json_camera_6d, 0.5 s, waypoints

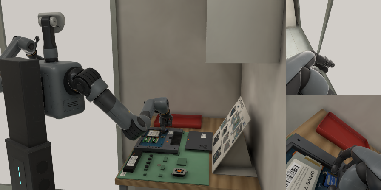R 131 212 1803, 3 97 23, 35 -22 91, 13, tips 17 26 108, 26 65 109, 6 45 63, -14 42 57. L -623 -177 1929, 65 49 58, 75 -32 -58, 96, tips 17 13 122, 29 -106 123, 6 -107 125, -18 -107 121. Base. Camera 666, -3 -97 -23
{"right": {"position": [0.131, 0.212, 1.803], "rotation": [-0.936, -0.054, 0.347, 0.350, -0.225, 0.909], "gripper": 0.013, "thumb": [0.017, 0.026, 0.108], "index": [0.026, 0.065, 0.109], "middle": [0.006, 0.045, 0.063], "ring": [-0.014, 0.042, 0.057]}, "left": {"position": [-0.623, -0.177, 1.929], "rotation": [0.098, -0.809, 0.580, 0.751, -0.322, -0.576], "gripper": 0.096, "thumb": [0.017, 0.013, 0.122], "index": [0.029, -0.106, 0.123], "middle": [0.006, -0.107, 0.125], "ring": [-0.018, -0.107, 0.121]}, "base": [0.000, 0.000, 0.000]}

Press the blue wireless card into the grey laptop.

{"right": {"position": [0.130, 0.215, 1.807], "rotation": [-0.933, -0.077, 0.351, 0.358, -0.255, 0.898], "gripper": 0.000, "thumb": [0.018, 0.029, 0.106], "index": [0.026, 0.060, 0.107], "middle": [0.006, 0.045, 0.063], "ring": [-0.013, 0.043, 0.057]}, "left": {"position": [-0.622, -0.178, 1.928], "rotation": [0.098, -0.809, 0.580, 0.751, -0.322, -0.576], "gripper": 0.096, "thumb": [0.017, 0.013, 0.122], "index": [0.029, -0.106, 0.124], "middle": [0.006, -0.107, 0.125], "ring": [-0.018, -0.107, 0.121]}, "base": [0.000, 0.000, -0.001]}
